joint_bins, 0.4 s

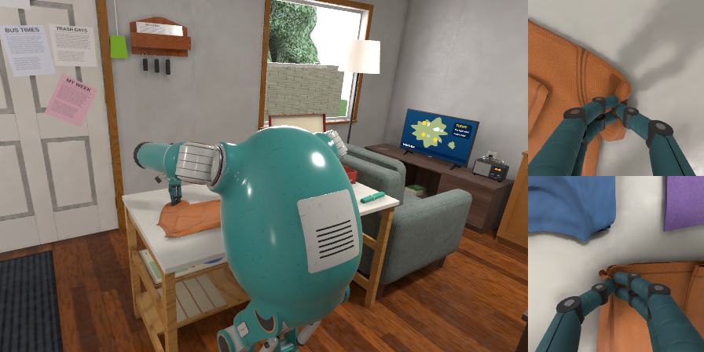R joints 77 46 -52 83 66 -90 -132, 561 -175 23, 1 0 -100, -100 -1 -1, 0, tips 0 -8 145, 12 5 146, -12 5 145. L joints 99 34 -79 54 -95 76 42, 637 118 32, 3 1 -100, 100 1 3, 0, tips 0 7 146, 12 -5 147, -12 -4 146. Torso joints 406. Base. Camera -721 572 684, 77 -53 -34, -55 -83 6

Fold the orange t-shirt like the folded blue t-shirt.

126 135 131 144 125 129 136 0 128 128 128 128 128 128 128 128 128 133 147 128 166 123 129 150 1 128 128 128 128 128 128 128 128 128 128 128 128 128
